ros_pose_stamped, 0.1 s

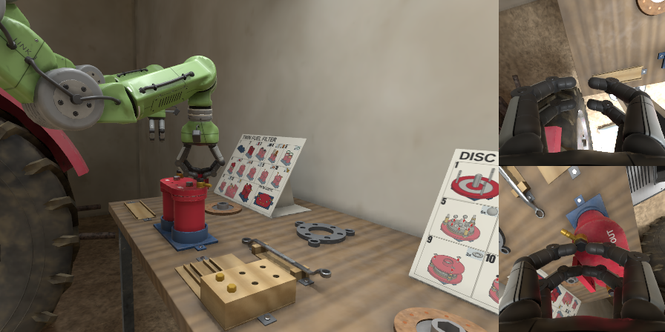R 504 -27 970, 6 12 -99, -88 47 0, 11, tips 18 -14 131, 18 13 132, -18 6 130, -18 -6 130. L 528 458 1032, 0 0 -100, -24 -97 0, 15, tips 19 15 131, 18 -16 131, -18 -15 131, -18 16 131. Base. Camera 195 -734 1109, 54 83 -14, 84 -54 2
right_pose: {position: {x: 0.5040, y: -0.0268, z: 0.9703}, orientation: {x: -0.514, y: 0.855, z: 0.037, w: 0.058}}
right_gripper: {position: 0.0108}
right_thumb: {thumb_x: 0.0184, thumb_y: -0.0138, thumb_z: 0.1311}
right_index: {index_x: 0.0184, index_y: 0.0130, index_z: 0.1315}
right_middle: {middle_x: -0.0184, middle_y: 0.0059, middle_z: 0.1296}
right_ring: {ring_x: -0.0184, ring_y: -0.0058, ring_z: 0.1297}
left_pose: {position: {x: 0.5284, y: 0.4582, z: 1.0320}, orientation: {x: 0.993, y: -0.119, z: -0.002, w: 0.002}}
left_gripper: {position: 0.0150}
left_thumb: {thumb_x: 0.0187, thumb_y: 0.0155, thumb_z: 0.1307}
left_index: {index_x: 0.0184, index_y: -0.0155, index_z: 0.1310}
left_middle: {middle_x: -0.0184, middle_y: -0.0154, middle_z: 0.1306}
left_ring: {ring_x: -0.0184, ring_y: 0.0157, ring_z: 0.1308}
base: {forward: 0.0000, left: 0.0000, turn_left: 0.000}

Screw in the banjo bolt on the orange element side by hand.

right_pose: {position: {x: 0.5114, y: -0.0328, z: 0.9686}, orientation: {x: -0.283, y: 0.957, z: 0.021, w: 0.065}}
right_gripper: {position: 0.0000}
right_thumb: {thumb_x: 0.0184, thumb_y: -0.0068, thumb_z: 0.1271}
right_index: {index_x: 0.0184, index_y: 0.0002, index_z: 0.1245}
right_middle: {middle_x: -0.0184, middle_y: -0.0019, middle_z: 0.1246}
right_ring: {ring_x: -0.0184, ring_y: 0.0023, ring_z: 0.1247}
left_pose: {position: {x: 0.5288, y: 0.4581, z: 1.0319}, orientation: {x: 0.993, y: -0.119, z: -0.002, w: 0.002}}
left_gripper: {position: 0.0151}
left_thumb: {thumb_x: 0.0187, thumb_y: 0.0159, thumb_z: 0.1307}
left_index: {index_x: 0.0184, index_y: -0.0156, index_z: 0.1309}
left_middle: {middle_x: -0.0184, middle_y: -0.0147, middle_z: 0.1306}
left_ring: {ring_x: -0.0184, ring_y: 0.0158, ring_z: 0.1308}
